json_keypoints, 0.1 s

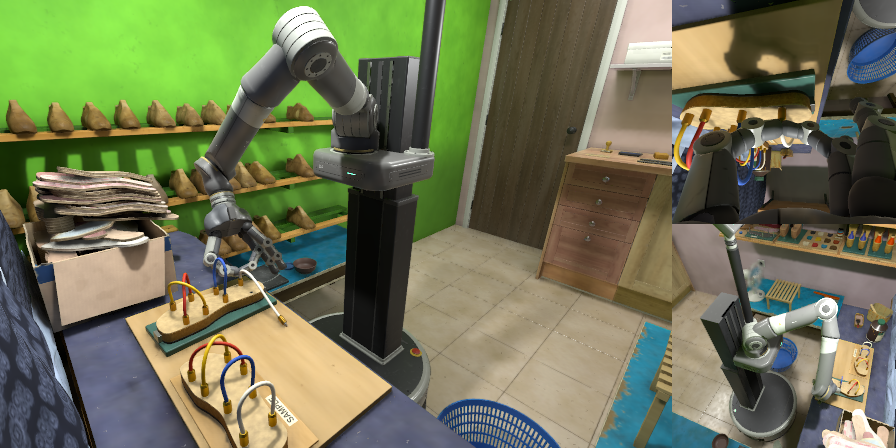R 497 46 80, 14 58 -81, -97 23 0, 0, tips 0 -13 159, 30 94 177, 0 6 162, -30 95 176. Base. Camera 861 732 498, -66 -66 -36, -71 70 3
{"arm": {"points": [480.6, -23.5, 177.2, 506.6, 43.3, 80.4, 487.1, 48.0, 80.5], "thumb": [0.0, -13.0, 159.3], "index": [30.3, 94.3, 176.6], "middle": [0.0, 5.7, 161.9], "ring": [-30.3, 95.0, 176.4]}, "base": [0.0, 0.0, 0.000]}

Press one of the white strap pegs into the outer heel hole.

{"arm": {"points": [480.7, -22.4, 171.1, 506.6, 44.4, 74.3, 487.1, 49.1, 74.4], "thumb": [0.0, 2.9, 148.4], "index": [30.3, 94.2, 176.7], "middle": [0.0, -17.9, 144.7], "ring": [-30.3, 94.6, 176.5]}, "base": [0.1, 0.0, 0.000]}
